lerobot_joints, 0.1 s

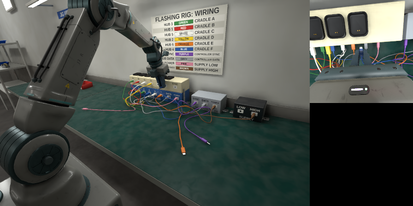R joints -6 35 8 83 -11 47 18, 686 118 112, 28 1 -96, 2 -100 0, 12. Torso joints 461. Base. Camera 22 -413 382, 68 61 -40, 64 -77 -9
{"j1.pos": -6.1, "j2.pos": 34.8, "j3.pos": 8.4, "j4.pos": 82.5, "j5.pos": -10.7, "j6.pos": 47.3, "j7.pos": 17.6, "grip.pos": 11, "t1.pos": 461.1, "forward.pos": 0.0, "left.pos": 0.0, "turn_left.pos": 0.0}

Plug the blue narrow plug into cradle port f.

{"j1.pos": -6.1, "j2.pos": 35.5, "j3.pos": 8.4, "j4.pos": 81.3, "j5.pos": -10.6, "j6.pos": 47.8, "j7.pos": 17.5, "grip.pos": 6, "t1.pos": 461.1, "forward.pos": 0.1, "left.pos": 0.0, "turn_left.pos": 0.0}
